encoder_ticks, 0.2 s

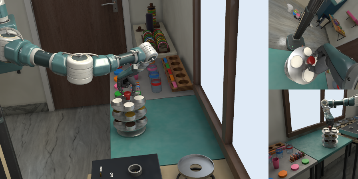R joints 77 48 -83 69 115 -101 -116, 518 -255 1000, 0 0 -100, -75 66 0, 20, tips 15 22 124, 15 70 125, 6 44 74, -10 40 66, -21 39 59. Torso joints 784. Base. Camera 125 -1631 1745, 26 85 -46, 94 -34 -9
2921,2593,1108,2829,3360,893,724,20,15,22,124,15,70,125,6,44,74,-10,40,66,-21,39,59,784,0,0,2048

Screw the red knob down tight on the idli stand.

2922,2591,1107,2828,3358,894,727,17,15,22,124,15,67,125,6,44,74,-10,40,65,-22,39,59,784,0,0,2048
